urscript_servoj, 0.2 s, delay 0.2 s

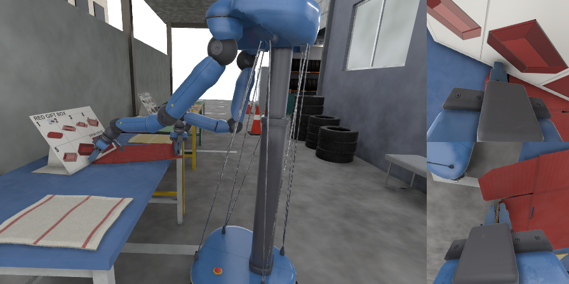R joints -21 2 104 2 -101 -108, 434 -70 816, 7 6 -100, 76 64 9, 10. L joints -4 37 45 -27 -52 45, 758 246 829, 55 32 -77, 50 -87 0, 0. Torso joints 682. Base. Camera -207 1075 1232, 33 -91 -26, -94 -35 3
servoj([-0.3742, 0.0343, 1.8204, 0.0285, -1.7689, -1.8922]) # right
rq_move(228) # right
servoj([-0.0698, 0.6485, 0.7911, -0.4660, -0.9023, 0.7869]) # left
rq_move(255) # left
set_torso([0.682])
set_base([0.000, 0.000, 0.0000])

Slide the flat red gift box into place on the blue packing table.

servoj([-0.3736, 0.0375, 1.8054, 0.0172, -1.8077, -1.9097]) # right
rq_move(240) # right
servoj([-0.0510, 0.7043, 0.6789, -0.4988, -0.8425, 0.8224]) # left
